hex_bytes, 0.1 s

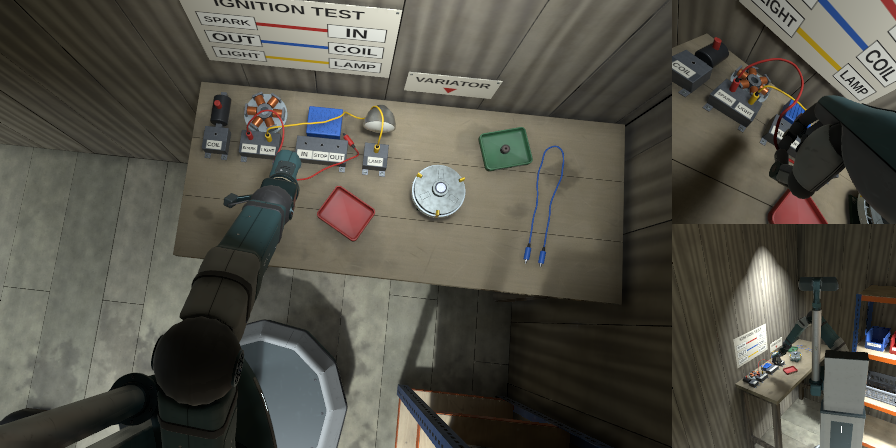R -116 1105 291, -5 100 -5, 24 6 97, 0, tips 18 38 107, 20 52 108, 7 44 66. Base. Camera 1222, -1 98 17, 100 1 0

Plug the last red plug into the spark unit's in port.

8537AE7BF8BF88F90EFF4800800800800800800800800800800800800
